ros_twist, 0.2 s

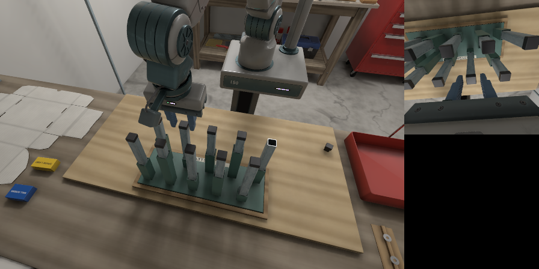R 585 -151 223, -18 0 -98, 0 -100 0, 36. Base. Camera 873 -30 559, -61 -16 -77, -24 97 -1

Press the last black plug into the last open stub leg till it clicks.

twist: {linear: {x: -0.003, y: 0.003, z: 0.015}, angular: {x: 0.00, y: 0.00, z: 0.00}}
gripper: {position: 0.036}
cmd_vel: {linear: {x: 0.000, y: 0.000}, angular: {z: 0.00}}
